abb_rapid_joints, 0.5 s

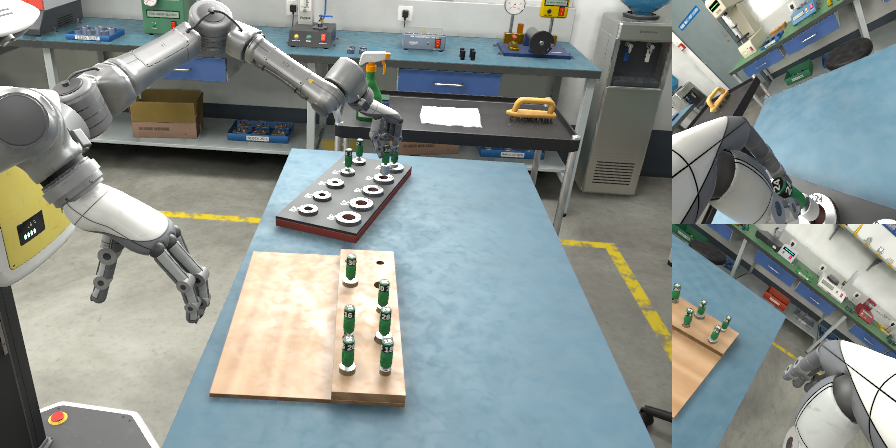R joints 51 94 -16 115 -91 87 -142, 495 -354 262, 0 0 -100, 100 0 0, 104, tips 9 -10 133, 25 112 135, 7 113 135, -11 113 131. L joints 100 84 -119 91 68 -46 77, 709 597 110, 4 3 -100, -82 -57 -5, 4, tips 16 -37 134, 17 -65 135, 7 -49 68, -11 -47 60. Torso joints 590. Base. Camera 795 -954 694, -12 88 -46, 99 15 3
T_ROB_R: MoveAbsJ [51.1,93.7,-15.5,114.9,-90.9,86.9,-141.6], vmax, fine, tool0;
T_ROB_R: g_MoveTo 103.7;
T_ROB_R: Set_thumb [8.8,-10.0,133.1];
T_ROB_R: Set_index [24.9,112.3,134.9];
T_ROB_R: Set_middle [6.5,112.7,135.3];
T_ROB_R: Set_ring [-11.4,113.1,131.3];
T_ROB_L: MoveAbsJ [100.5,84.1,-119.3,90.7,67.7,-45.6,76.7], vmax, fine, tool0;
T_ROB_L: g_MoveTo 3.8;
T_ROB_L: Set_thumb [16.3,-37.0,133.8];
T_ROB_L: Set_index [16.8,-65.1,135.0];
T_ROB_L: Set_middle [7.5,-48.8,68.0];
T_ROB_L: Set_ring [-10.8,-46.8,60.4];
Set_torso [589.8];
Set_base [0.0,0.0,0.0];

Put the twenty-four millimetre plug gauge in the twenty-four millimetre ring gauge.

T_ROB_L: MoveAbsJ [99.1,84.1,-119.3,91.6,65.7,-45.0,78.9], vmax, fine, tool0;
T_ROB_L: g_MoveTo 0.0;
T_ROB_L: Set_thumb [18.2,-55.3,127.0];
T_ROB_L: Set_index [19.8,-48.1,128.1];
T_ROB_L: Set_middle [7.4,-48.9,68.0];
T_ROB_L: Set_ring [-10.7,-46.2,60.5];
Set_base [0.0,0.1,0.0];
